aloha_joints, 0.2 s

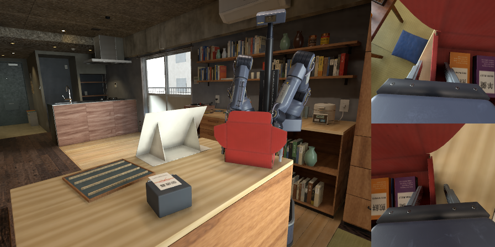R joints -31 66 -32 103 -8 -9 25, 559 -120 831, 50 0 -86, 0 -100 0, 55. L joints -12 61 -4 101 -117 22 119, 559 100 831, 50 0 -87, 0 -100 0, 55. Torso joints 579. Base. Camera 1612 163 1206, -87 -45 -19, -45 89 -2
[-0.204, 1.063, -0.064, 1.771, -2.042, 0.382, 2.080, 0.50, -0.533, 1.152, -0.556, 1.793, -0.136, -0.154, 0.434, 0.50, 0.579, 0.000, 0.000, 0.000]

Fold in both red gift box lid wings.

[-0.262, 0.955, -0.090, 1.846, -1.925, 0.364, 1.996, 0.50, -0.591, 1.045, -0.579, 1.869, -0.137, -0.113, 0.423, 0.50, 0.579, 0.000, 0.000, 0.000]
